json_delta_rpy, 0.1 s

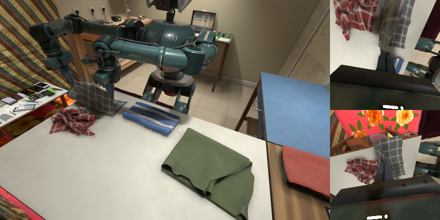R 440 -326 893, -12 17 -98, -99 -3 11, 2. L 439 -90 895, -11 -15 -98, -99 0 11, 2. Base. Camera 889 336 1275, -73 -27 -62, -40 91 7

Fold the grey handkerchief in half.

{"right": {"position": {"x": 0.1, "y": 0.0, "z": -3.0}, "rotation": {"roll": 0.3, "pitch": -0.6, "yaw": -0.1}, "grip": 0.03}, "left": {"position": {"x": -0.3, "y": 0.8, "z": -3.1}, "rotation": {"roll": 0.0, "pitch": -0.5, "yaw": 0.2}, "grip": 0.03}}
